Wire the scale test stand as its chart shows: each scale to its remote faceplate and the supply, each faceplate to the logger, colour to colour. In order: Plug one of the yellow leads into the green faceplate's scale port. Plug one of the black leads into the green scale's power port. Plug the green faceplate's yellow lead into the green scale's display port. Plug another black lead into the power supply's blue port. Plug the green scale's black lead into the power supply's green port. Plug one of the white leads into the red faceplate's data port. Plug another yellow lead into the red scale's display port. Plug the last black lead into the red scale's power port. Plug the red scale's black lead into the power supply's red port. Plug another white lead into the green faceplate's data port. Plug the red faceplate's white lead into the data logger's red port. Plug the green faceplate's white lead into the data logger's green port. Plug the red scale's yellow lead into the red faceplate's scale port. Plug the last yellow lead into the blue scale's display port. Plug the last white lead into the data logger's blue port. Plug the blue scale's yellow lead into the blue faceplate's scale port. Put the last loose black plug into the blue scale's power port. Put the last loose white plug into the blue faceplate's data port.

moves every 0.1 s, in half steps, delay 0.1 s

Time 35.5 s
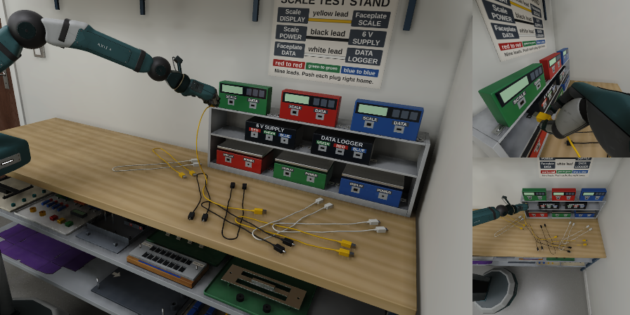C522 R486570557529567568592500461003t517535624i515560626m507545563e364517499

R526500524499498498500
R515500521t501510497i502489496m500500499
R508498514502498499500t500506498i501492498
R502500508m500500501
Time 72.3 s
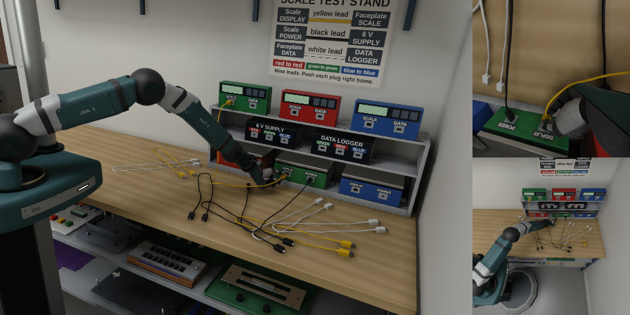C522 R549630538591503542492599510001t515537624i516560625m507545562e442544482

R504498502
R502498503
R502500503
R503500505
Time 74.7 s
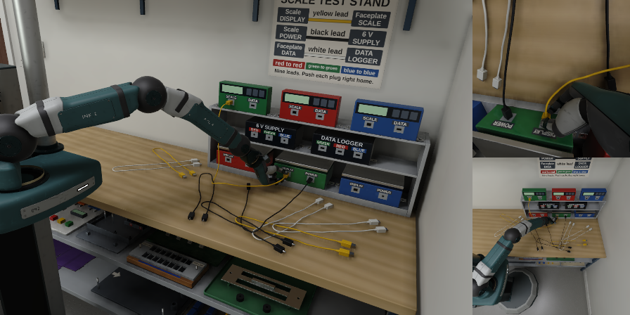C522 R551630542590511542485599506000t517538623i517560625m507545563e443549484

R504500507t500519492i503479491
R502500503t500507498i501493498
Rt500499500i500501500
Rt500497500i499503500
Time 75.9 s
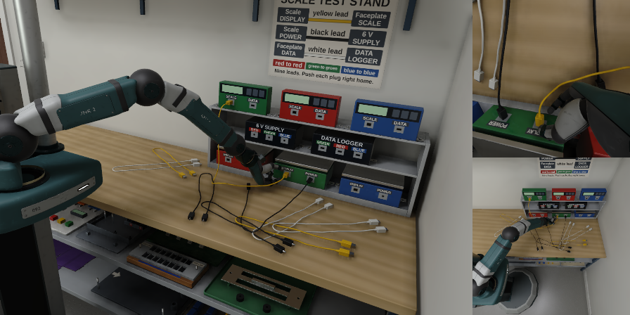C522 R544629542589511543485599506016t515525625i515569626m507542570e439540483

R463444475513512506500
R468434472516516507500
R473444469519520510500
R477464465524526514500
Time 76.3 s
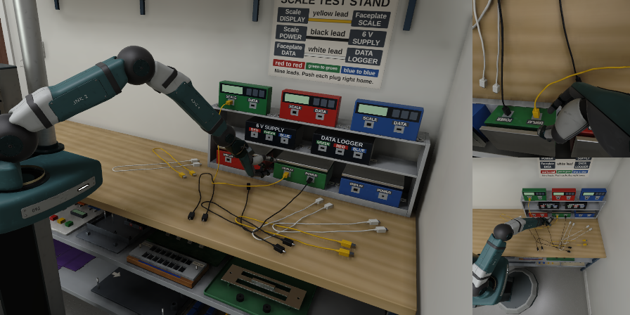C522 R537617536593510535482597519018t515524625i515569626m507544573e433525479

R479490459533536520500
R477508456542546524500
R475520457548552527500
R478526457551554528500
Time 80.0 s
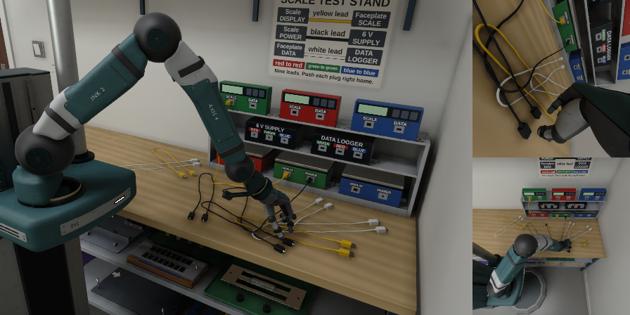C522 R539634449529589465575502566018t515524625i515569626m507544574e459510437

R497508474506514503500
R497504488
R499500494500502500500
hold
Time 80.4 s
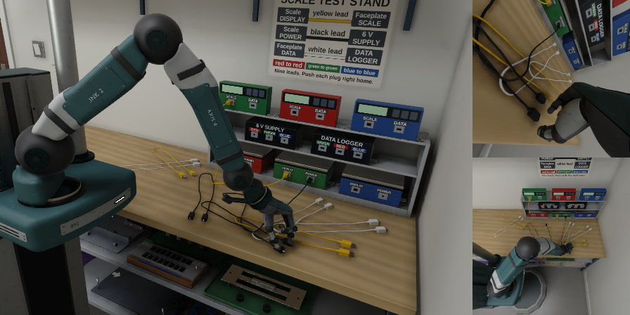C522 R538636445524591467581500559018t515524625i515569626m507544574e460510436

hold
hold
hold
R499502503496494498500t500502500i500498500
R495504507491488492500
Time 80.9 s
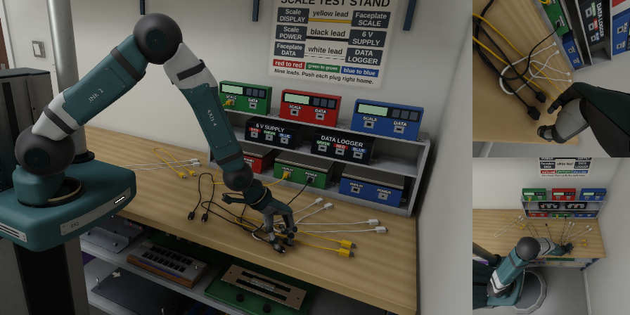C522 R538636445525591467580500560018t515524625i515569626m507544574e460510436

R490508510485480486500
R487512514479474480500
R487516514479474480500
R487518514483478482500
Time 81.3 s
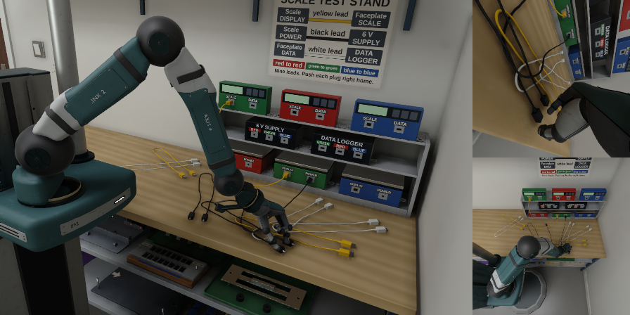C522 R537638447543581461568499574015t515526625i515568626m507544574e462512438

R490518510489486488500
R492518507494492494500
R496514505
R497510502t500506500i500494500
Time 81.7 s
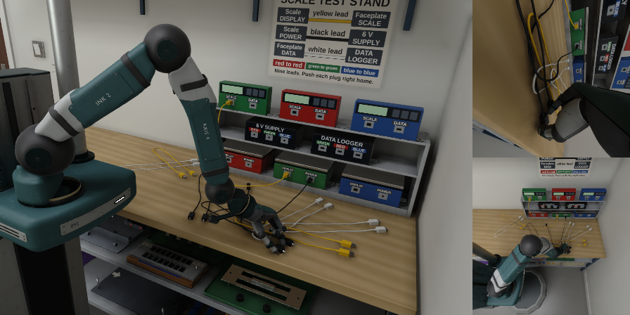C522 R535641449551576460562500578015t515526625i515568626m507544574e464515440

hold
Ri500494500
Rt501506500i501493500
Rt501506499i501493499
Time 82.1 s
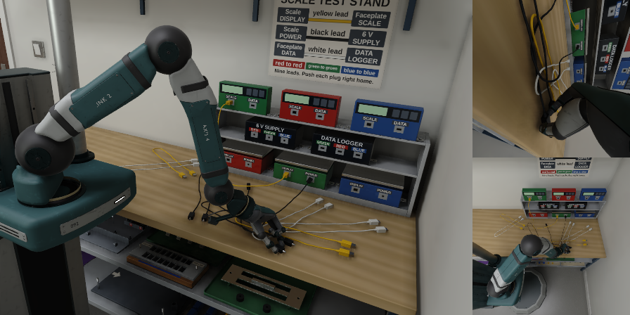C522 R535641449551576460562500578008t514531625i515563626m507544574e464515440

Rt501506499i501492499
Rt501502499i501495499
Rt501507498i502490497
Rt501512496i502485495m500500497
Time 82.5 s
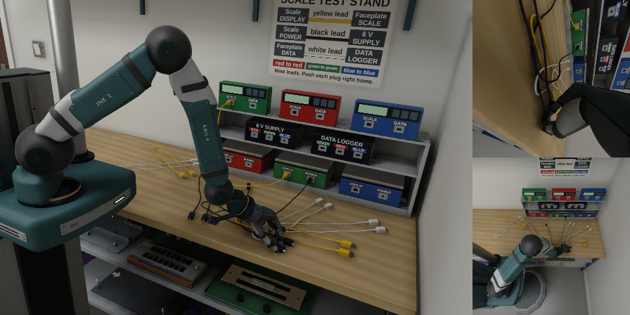C522 R535641449551576460562499578004t515533624i515561626m507544574e464515440

Rt501516495i503482494
Rm500500497
Rt502515495m500500497
Rm500500497
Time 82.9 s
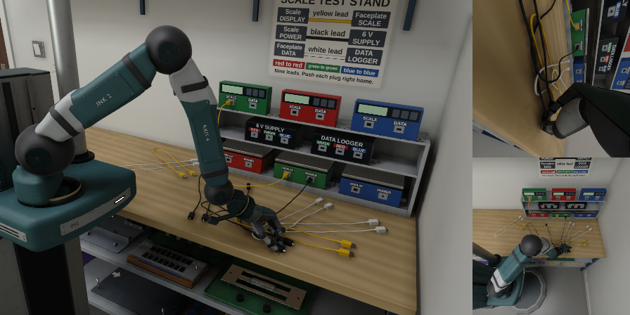C522 R535641449551576460562499578003t515534624i515560626m507544570e464515440

Rm500500497
hold
Rm500500497
R499502498
R499494498
R503480498497498502500m500500497
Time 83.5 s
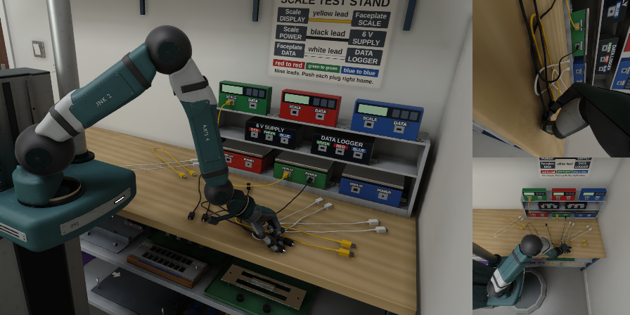C522 R535641449551576460562500578003t515534624i515560626m507544566e464515440

R515464494491494501500t501512496i502487495
R530456487482490501500t501507498i502491497
R551458477468480505500i501492497
R571458468453468506500
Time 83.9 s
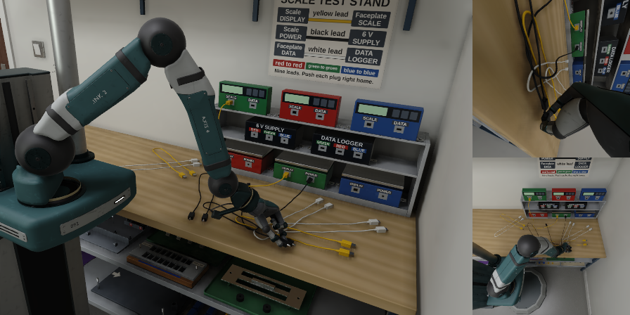C522 R540633447553573456557509582004t515533624i516559626m507544563e460511438

R584462461447462508500t501509497i501491497m500500501
R583466464447458508500t501510497i502489497m500501500
R569468479453458506500t501512496i502488496
R550466503460460507500t501513496i502486495
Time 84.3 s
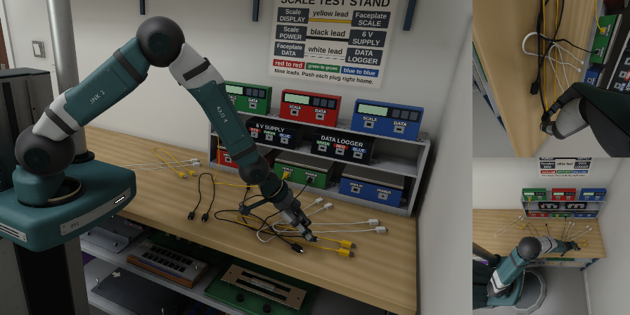C522 R558625439564557448530544584004t515534624i516560626m507545563e462512435

R526456536468460505500t501515496i502485495
R502448563476462502500t502515495i503484494
R490442578479462503500
R485440585480462502500t502515495
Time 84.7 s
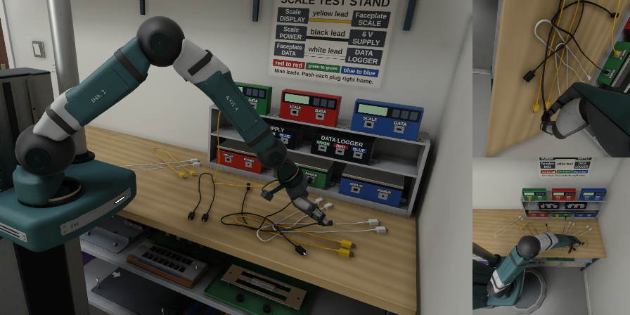C522 R562615449576548457504563577004t515534624i516559626m507545563e458509439

R484438588482462501500
R482440589482462501500
R482442589482462501500
R479452591482462501500
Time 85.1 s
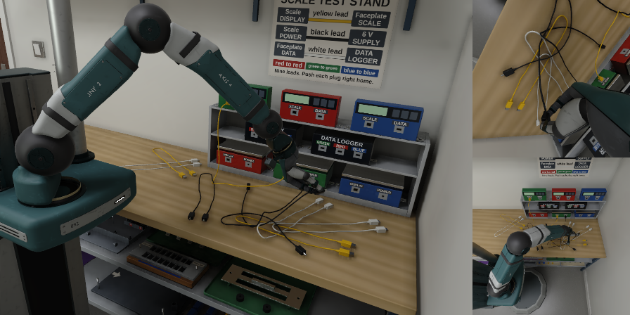C522 R559601469586544474482574565004t515534624i516559626m507545563e451504445

R474466594484464500500
R466484596488466500500
R460500599490468499500
R458512599490468499500
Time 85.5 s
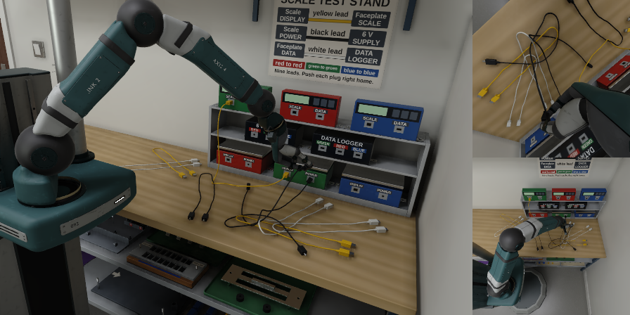C522 R553595490591542493467580550004t515534624i516559626m507545563e447503451

R458520599490468499500
R456520600490468499500
R456520600490468499500
R456520600492468498500
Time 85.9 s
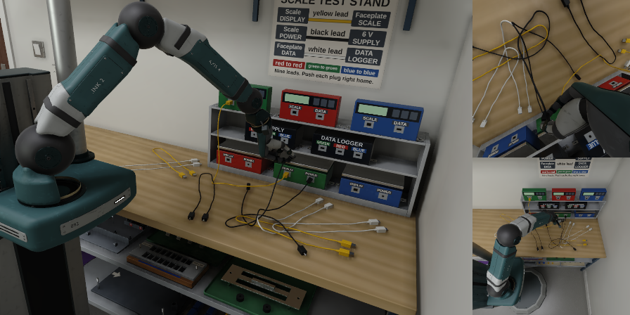C522 R544599511590541512457584534004t515534624i516559626m507545563e446506459

R460518595492470498500
R465516587492472498500
R477512576495478499500
R491506565497486499500
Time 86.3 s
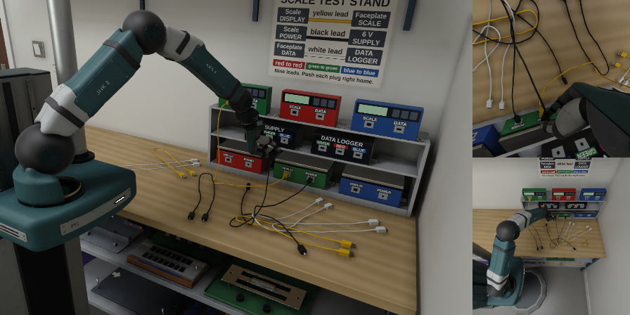C522 R537603532587541528453586519004t515534624i516559626m507545563e446511467

R502502552499492498500i502485495
R508500537t502513496i501487495
R507500524500498500500t502508498i501491497m500500499
R505498513t502507498i501492498m499500500
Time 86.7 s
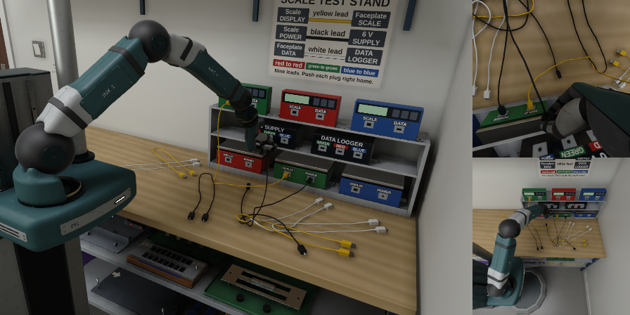C522 R538604542585541533452586515004t515534624i516559626m507545563e448515471

R501500506
R499500503t501508498i501492498m500499501
hold
hold
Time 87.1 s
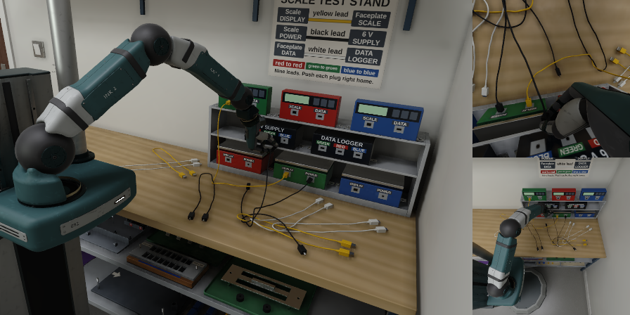C522 R538604543585541533452586515004t516533624i515560626m507544563e448516472

hold
hold
hold
hold
R511490498
